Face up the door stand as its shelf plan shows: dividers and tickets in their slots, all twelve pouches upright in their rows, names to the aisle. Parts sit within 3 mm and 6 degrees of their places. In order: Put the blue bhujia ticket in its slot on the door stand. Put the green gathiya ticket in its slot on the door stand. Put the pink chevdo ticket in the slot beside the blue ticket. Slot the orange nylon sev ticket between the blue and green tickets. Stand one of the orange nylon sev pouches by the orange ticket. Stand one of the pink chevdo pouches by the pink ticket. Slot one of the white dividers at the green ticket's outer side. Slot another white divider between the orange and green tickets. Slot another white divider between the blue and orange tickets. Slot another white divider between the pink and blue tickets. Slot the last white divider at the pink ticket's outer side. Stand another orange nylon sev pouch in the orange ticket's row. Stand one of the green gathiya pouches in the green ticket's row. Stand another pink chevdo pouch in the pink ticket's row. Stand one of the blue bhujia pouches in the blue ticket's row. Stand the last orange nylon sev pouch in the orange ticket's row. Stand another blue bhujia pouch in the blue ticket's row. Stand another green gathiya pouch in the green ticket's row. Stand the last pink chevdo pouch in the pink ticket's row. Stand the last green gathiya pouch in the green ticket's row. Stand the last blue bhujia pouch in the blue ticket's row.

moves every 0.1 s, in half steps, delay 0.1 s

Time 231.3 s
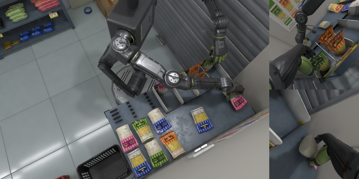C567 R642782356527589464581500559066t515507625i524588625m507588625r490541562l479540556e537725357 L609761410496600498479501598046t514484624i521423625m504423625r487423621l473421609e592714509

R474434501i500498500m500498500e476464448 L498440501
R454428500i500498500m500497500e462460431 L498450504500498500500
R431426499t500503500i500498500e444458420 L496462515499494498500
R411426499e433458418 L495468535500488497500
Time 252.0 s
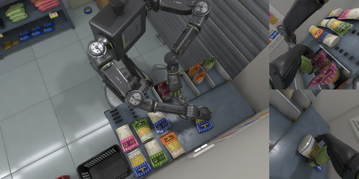C567 R588788323507598483592500539073t515503624i524590626m507592625r490540566l479539559e490729331 L540767357497600499477501597041t515482624i521426625m504426625r487424622l472421610e577694441

Ri500501500m499500500 Lt501499500m500499500
R498498501t500505500i499500500m499500500r500500499l500500499
R502490499i500499500m500499500r500500497l500500498 L498484501
R507482495l500500497 L498462501
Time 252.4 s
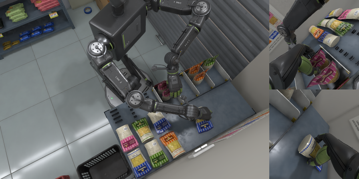C567 R588788323507598483592500539069t515506625i523589626m506590625r490540565l479539559e490729331 L540767357497600499477500597046t515484624i521423625m504423625r487423622l473421609e577694441

R509476496t500503500r500500497 L498444501
R509476496t500503500i500498500m500498500l501501498 L498434504
R508474494t500503500r500501498 L501426504
R507476495t500503500m500498500l500501499 L505422504e495454518
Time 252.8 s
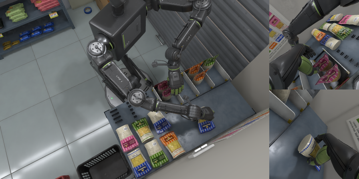C567 R590783321507598483592500540065t515508625i524588626m506589625r490540562l479540556e492727332 L540754357497600499477501597046t515483624i521423625m504423625r487423622l473421609e577687443

R505474504496500498500t500503500i500498500m500498500 L524416510501494502500e496448529
R504472512492498496500t500503500 L545406520503488500500
R502464528482494491500t500503500i500498500m500498500 L565406530502484499500
R502454545472492488500 L578408536502480499500
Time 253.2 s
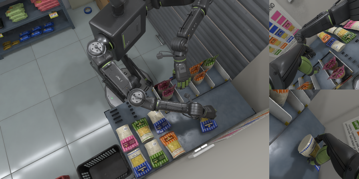C567 R592777322510597479591500540062t515510625i524586625m506587626r490541561l478540555e493724331 L547735360497600499471500596046t515483624i521423625m504423625r487423622l473421609e577677450

R504446561461490483500t500502500 L585416538503478500500
R504438573455488478500t500501500r500500501l501500501e485462479 L591420539503478500500
R503438578452486477500e496472491 L593426540503478500500e497478548
R504438580450484474500r500499502l500499502e506486501 L597428542502476499500e495480542
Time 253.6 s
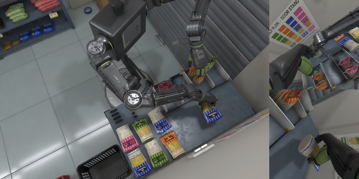C567 R593764334526584453588500548061t515510625i524586625m506587626r490541562l479540556e488718326 L566717367497600500456499590046t515483624i521423625m504423625r487423622l473421609e578671463

R506440581451484471500t500500499 L599432543502476499500e497484534
R507440580451486468500 L599436543503476500500
R506442579451486468500r499500501l500500501 L592448538503478500500
R506444579450484467500 L580460534502480499500
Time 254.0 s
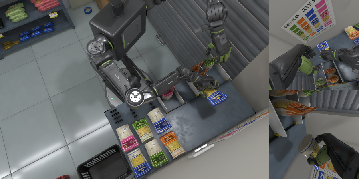C567 R596750351548554431582501557062t515509624i524586625m506587626r490540563l478539557e490717327 L588703376496600501441497580046t515483624i521423625m504423625r487423622l473421609e577667471

R505446574452484466500t500501501r500500501 L559480525502484499500
R505450574453484464500i500499500l501500501 L540494519502490499500
R507452573455486463500r500500501e528508529 L518504509502494499500
R508454570456486462500e529504531 L505502504
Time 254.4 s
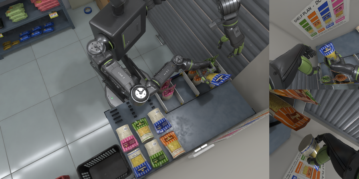C567 R598738367565514425575502566062t515509625i524586625m506587626r490540564l479539558e495720332 L600699381496600502433496574046t515483624i521423625m504423625r487423622l473421609e577668473

R506462564462486466500
R505472553467488470500
R505484538476490476500
R501498526484494484500 L497500500
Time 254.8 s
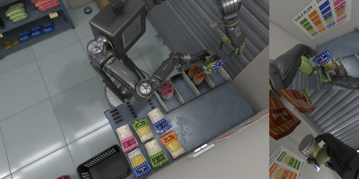C567 R600729380571478433569503572062t516509625i524586625m506586626r490540565l479539559e500721339 L601699382497600502432496574046t515483624i521423625m504423625r487423622l473421609e577668473

R499502513491496491500
hold
hold
R497500500
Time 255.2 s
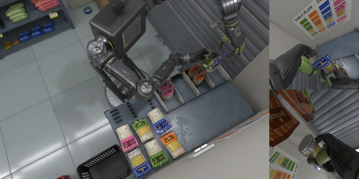C567 R600729383571470436568503574062t516509625i524586625m506586626r490540565l479539559e501723341 L601699381497600502433496574046t515483624i521423625m504423625r487423622l473421609e577668473

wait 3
R497498500
hold
hold
L503510493504506499500t500504500i500496500m500496500r500496500l500496500
L505522487508510497500t500508500i500492500m500492500r500492500l500491500
